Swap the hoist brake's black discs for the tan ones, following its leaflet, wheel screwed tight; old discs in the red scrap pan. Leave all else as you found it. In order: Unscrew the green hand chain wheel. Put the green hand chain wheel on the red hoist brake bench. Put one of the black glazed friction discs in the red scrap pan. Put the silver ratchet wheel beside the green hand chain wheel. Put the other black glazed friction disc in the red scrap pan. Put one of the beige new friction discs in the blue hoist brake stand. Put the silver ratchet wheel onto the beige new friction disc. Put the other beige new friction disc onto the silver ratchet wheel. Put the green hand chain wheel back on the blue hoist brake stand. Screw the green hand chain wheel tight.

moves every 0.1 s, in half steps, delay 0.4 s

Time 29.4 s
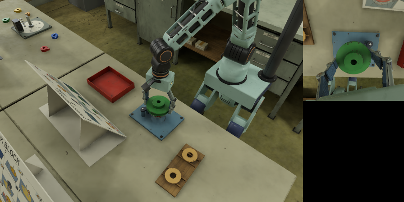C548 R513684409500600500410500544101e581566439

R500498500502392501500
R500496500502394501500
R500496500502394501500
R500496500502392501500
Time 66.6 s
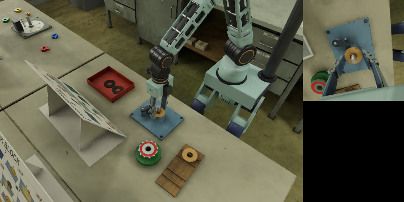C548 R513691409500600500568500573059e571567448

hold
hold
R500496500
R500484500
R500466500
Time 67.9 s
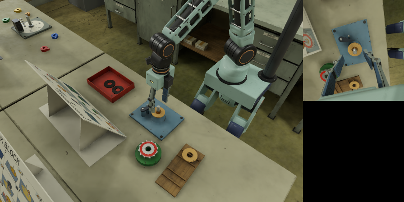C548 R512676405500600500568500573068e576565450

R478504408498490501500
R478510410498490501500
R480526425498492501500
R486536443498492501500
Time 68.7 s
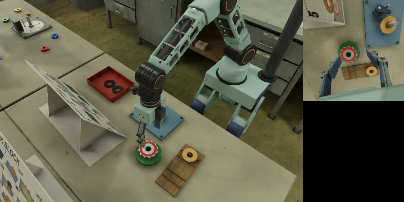C548 R503678367500600500557499582089e558580430

hold
R502500501
R502506501
R501522498
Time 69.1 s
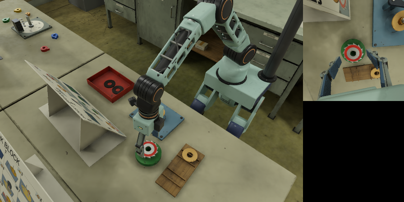C548 R502683362500600500554499584089e555583426

R501532498
R501526498
R500518500
R500512500
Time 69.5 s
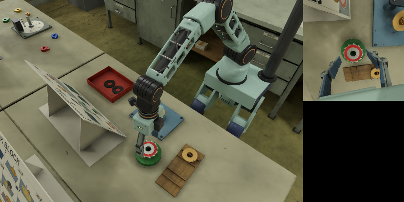C548 R502684362500600500554500584089e555583426

R498508499
R500504500
hold
hold
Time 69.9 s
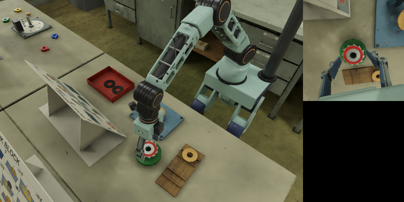C548 R503689362501600500554500584089e553585425

R500500500500500500482
hold
hold
hold
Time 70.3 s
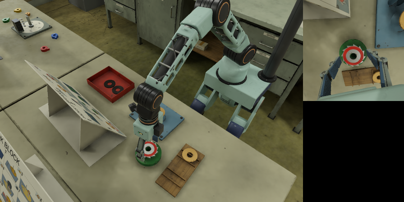C548 R503691362500600500554500584089e553585425

hold
R499494502
R499486502
R500468500
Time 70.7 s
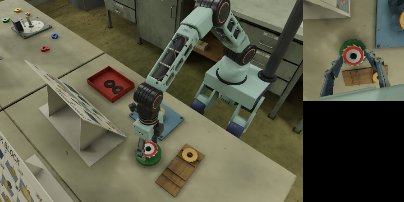C548 R503691362500600500554500584077e553585425

R500454500
R503440513
R507432531
R516446560500502500500
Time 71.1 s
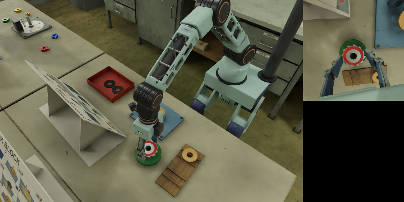C548 R502690362501600500554500584077e553585425

R520468582
R521486594500502500500
R522494597
R523500595502502499500
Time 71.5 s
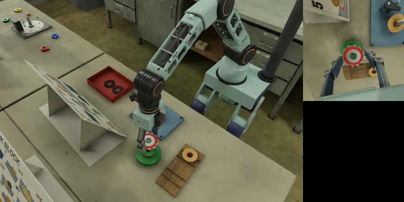C548 R503678365500600500554500584077e557580429

R522500597
R522502590
R520506582502502501500
R515514562
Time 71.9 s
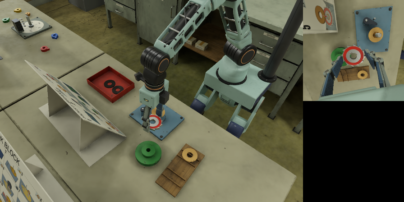C548 R507674384500600499555501584077e567570442

R509516537
R502512515
hold
hold
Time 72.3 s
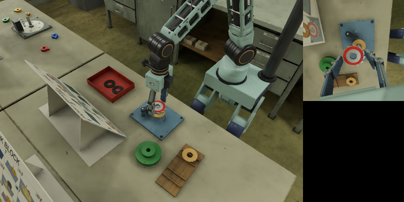C548 R512675404500600499556501583077e576565451

hold
R501510498500502500500
R502522499
R502528499
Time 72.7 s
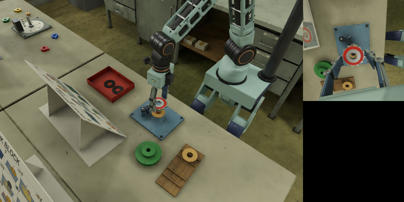C548 R513677409500600500556500583077e578564452

R501526498
R498524499
R500524500
R502522501
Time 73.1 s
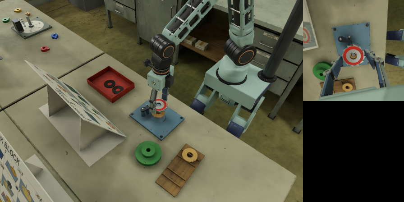C548 R514681409500600500557500582077e576565451

R502518501
R500512500
R500510500
R500508500
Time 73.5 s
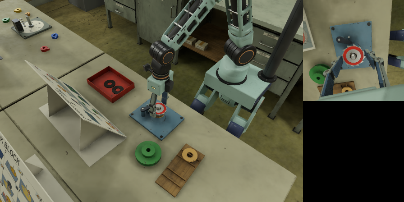C548 R514686409500600500557500582077e573566450

R500506500
hold
hold
R500502500500502500510
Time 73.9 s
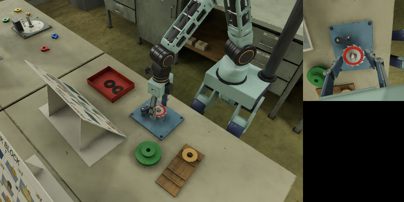C548 R514689409500600500557500582077e572567450

hold
R500502500500500500500
R500500500
R500492500
R500480500
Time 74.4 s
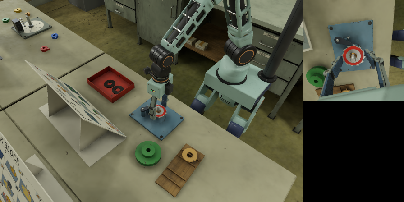C548 R514690409500600500557500582077e571567449

R500462500
R500440500
R510436484500500500482
R528452456
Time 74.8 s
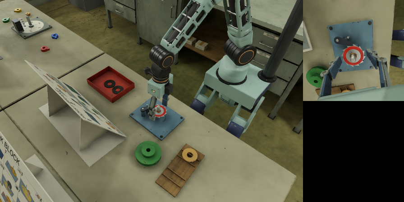C548 R514689409500600500557500582087e571567450

R541476430
R548490419
R551496414
R553500415
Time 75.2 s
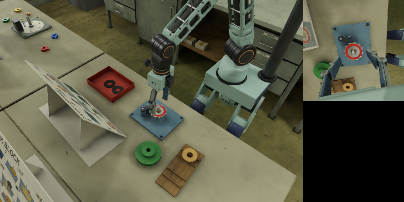C548 R514678408500600500557500582086e577564451

R554502413
R552500412
R551506414
R550520418
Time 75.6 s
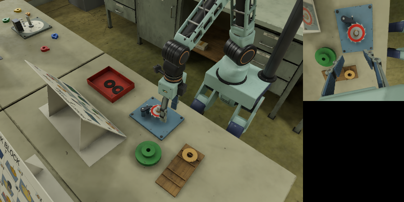C548 R524675391499600501557500582069e579565447

R541540430
R530562448
R518566470496500499500
R507550489
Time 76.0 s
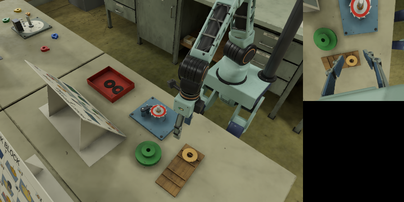C548 R536675372499600501557499582069e577567440

R502530499498500499500
hold
hold
hold
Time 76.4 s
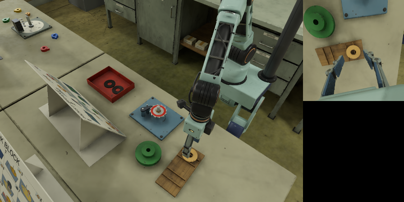C548 R543687361500600501557499582069e573572430

hold
R498516499
R498530499
R500530500
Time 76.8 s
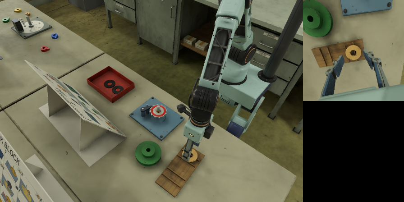C548 R543690360500600500557500582069e572573429

R502520501
R500512500
R500508500
R500504500
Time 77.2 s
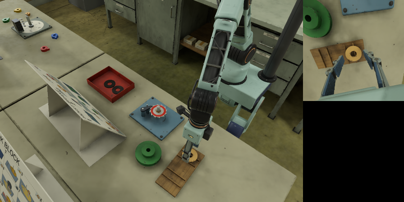C548 R543694360500600500557500582069e570574428

R500502500
R500502500500500500485
hold
hold
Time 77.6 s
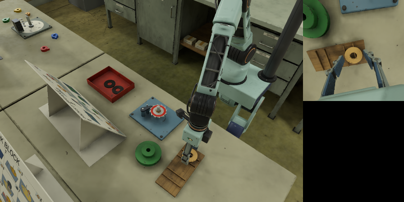C548 R543697360500600500557500582069e569575426

hold
R500498500
R500492500
R500482500
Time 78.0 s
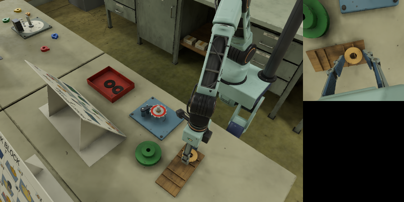C548 R543697360500600500557500582060e569575426

R500468500
R499454502
R496434507
R490422516
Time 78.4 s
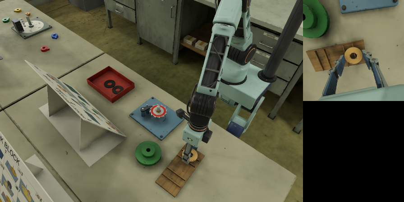C548 R543697360500600500557500582059e570575427

R478428538
R464444561
R453466579
R447486585
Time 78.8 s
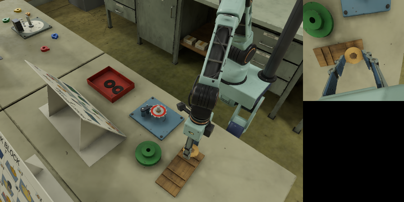C548 R543686361500600500557500582059e573571431

R446498587
R446500587
R448500588502500501500
R448502588
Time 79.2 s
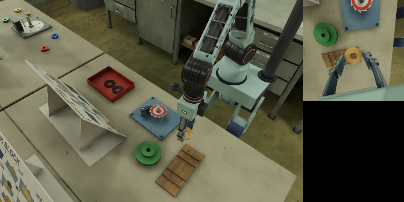C548 R536674373500600499557501582059e578566441

R447506585
R453510577
R468514554
R482518530
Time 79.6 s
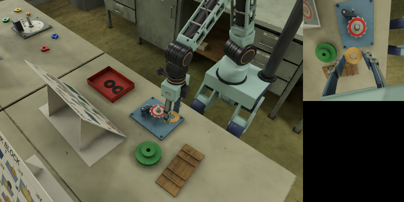C548 R524674392501600499557500582059e579564448

R493512513
hold
hold
R500500500
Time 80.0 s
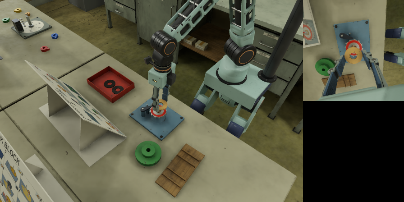C548 R514676408501600499557500582059e578564452

R500502500
R501510498
R501518498
R501524498
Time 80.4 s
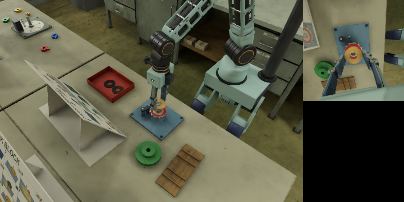C548 R513677409500600500557500582059e577564452

R500524500
R500522500
R498520499
R500518500
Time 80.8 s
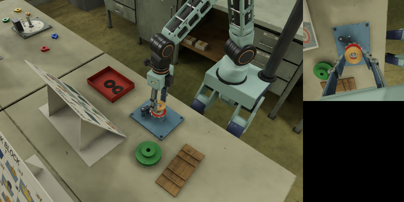C548 R513680409500600500557500582059e576565451

R500516500
R500512500
R500510500
R500506500
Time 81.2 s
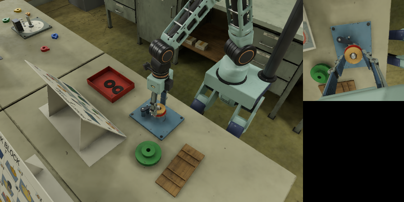C548 R513685409500600500557500582059e574566450

R500504500
hold
hold
R500502500500500500510
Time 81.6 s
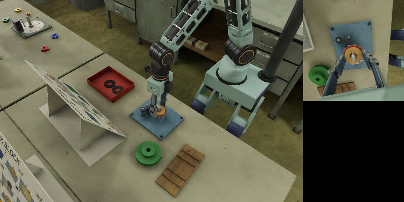C548 R513687409500600500557500582059e572566450

R500502500500500500509
hold
hold
R500494500
R500486500
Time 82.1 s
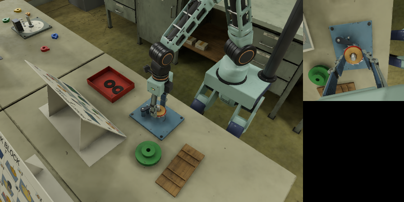C548 R513687409500600500557500582061e572566450

R500470500
R500450500
R497448481500504500540
R487462447500512500540
